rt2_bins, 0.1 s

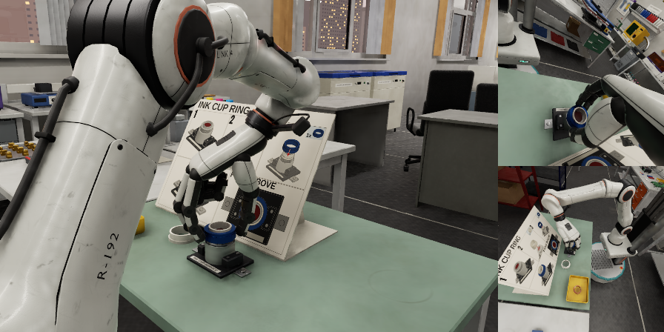R 561 158 68, 1 0 -100, -65 76 0, 55, tips 21 27 177, 33 104 178, 9 103 178, -14 57 94, -30 56 85. Camera -11 -232 371, 84 48 -26, 50 -87 1

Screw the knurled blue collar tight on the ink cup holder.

0 128 128 128 128 128 128 189 129 139 124 127 122 126 128 123 126 128 128 127 128 128 127
